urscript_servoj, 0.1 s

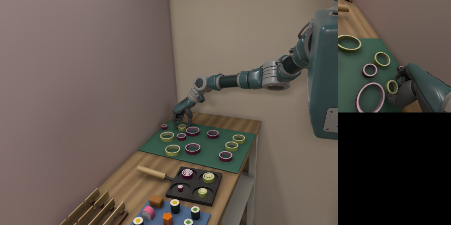R joints 30 48 -26 53 81 -47 -46, 589 -447 27, 2 1 -100, 94 35 2, 22, tips 15 20 124, 15 71 125, 6 44 74, -10 40 66, -21 39 59. Torso joints 797. Base. Camera 149 622 660, 38 -82 -43, -92 -38 -9
servoj([0.5171, 0.8357, -0.4455, 0.9280, 1.4224, -0.8257, -0.8048])
rq_move(197)
set_thumb([0.015, 0.020, 0.124])
set_index([0.015, 0.071, 0.125])
set_middle([0.006, 0.044, 0.074])
set_ring([-0.010, 0.040, 0.066])
set_little([-0.021, 0.039, 0.059])
set_torso([0.797])
set_base([0.000, 0.000, 0.0000])

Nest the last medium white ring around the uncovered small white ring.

servoj([0.5159, 0.8412, -0.4450, 0.9375, 1.4210, -0.8285, -0.7968])
rq_move(205)
set_thumb([0.015, 0.022, 0.124])
set_index([0.015, 0.069, 0.125])
set_middle([0.006, 0.044, 0.073])
set_ring([-0.010, 0.040, 0.065])
